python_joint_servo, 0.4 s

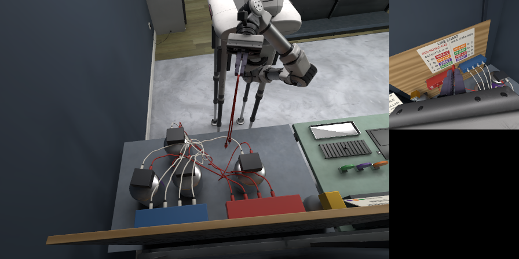R joints -26 120 33 99 -69 -104 -52, 646 -206 1501, 88 -31 -37, -33 -94 1, 5. Torso joints 645. Base. Camera 1111 -352 1910, -54 -3 -84, 8 99 -9
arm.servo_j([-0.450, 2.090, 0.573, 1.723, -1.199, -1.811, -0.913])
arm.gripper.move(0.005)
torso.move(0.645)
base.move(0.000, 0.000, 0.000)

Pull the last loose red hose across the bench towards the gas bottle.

arm.servo_j([-0.449, 2.091, 0.574, 1.723, -1.199, -1.811, -0.914])
arm.gripper.move(0.000)
base.move(-0.005, 0.021, 0.000)
